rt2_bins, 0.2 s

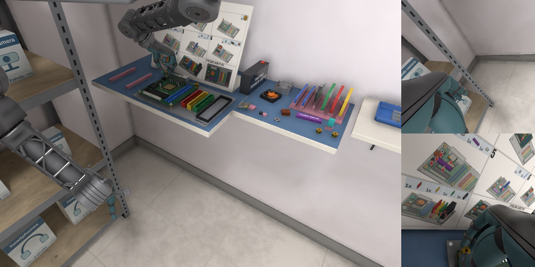R 528 15 920, -1 0 -100, 47 -88 0, 7, tips 15 36 124, 24 59 125, 6 58 125, -10 43 55. L 75 112 632, -1 0 -100, -88 -48 1, 96, tips 15 12 123, 21 -106 124, 4 -106 125, -13 -107 122. Camera -371 -267 1364, 76 11 -64, 15 -99 0

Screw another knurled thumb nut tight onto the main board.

0 129 128 126 128 128 128 255 128 128 128 128 128 128 128 128 128 128 128 128 128 128 128 128 128 128 0 128 128 128 128 128 128 128 128 128 128 128 128
